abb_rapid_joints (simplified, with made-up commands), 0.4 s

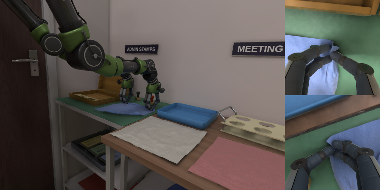R joints 0 21 69 -9 -54 -165, 648 -234 795, -5 1 -100, -98 21 5, 0, tips 0 -6 141, 12 8 144, -12 8 144. L joints -27 33 50 -21 -51 -144, 647 -40 795, -5 0 -100, 100 0 -5, 0, tips 0 5 141, 12 -14 146, -12 -7 144. Torso joints 655. Camera -72 -728 1052, 77 60 -21, 62 -78 5
T_ROB_R: MoveAbsJ [0.1,20.5,69.4,-9.2,-53.7,-164.6], v10, fine, tool0;
T_ROB_R: g_MoveTo 0.0;
T_ROB_R: Set_thumb [0.0,-5.7,141.4];
T_ROB_R: Set_index [11.5,7.6,144.2];
T_ROB_R: Set_middle [-11.5,8.0,144.0];
T_ROB_L: MoveAbsJ [-27.2,33.1,49.5,-21.1,-50.9,-143.9], v10, fine, tool0;
T_ROB_L: g_MoveTo 0.0;
T_ROB_L: Set_thumb [0.0,4.7,141.1];
T_ROB_L: Set_index [11.5,-13.8,145.7];
T_ROB_L: Set_middle [-11.5,-7.1,144.0];
Set_torso [655.1];

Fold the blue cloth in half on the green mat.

T_ROB_R: MoveAbsJ [0.0,19.7,72.1,-9.2,-55.4,-164.8], v30, fine, tool0;
T_ROB_R: Set_thumb [0.0,-1.6,140.4];
T_ROB_R: Set_index [11.5,2.6,143.2];
T_ROB_R: Set_middle [-11.5,2.3,143.1];
T_ROB_L: MoveAbsJ [-27.2,31.6,53.2,-20.6,-52.5,-144.9], v40, fine, tool0;
T_ROB_L: Set_thumb [0.0,1.6,140.1];
T_ROB_L: Set_index [11.5,-2.8,142.7];
T_ROB_L: Set_middle [-11.5,-3.1,143.0];
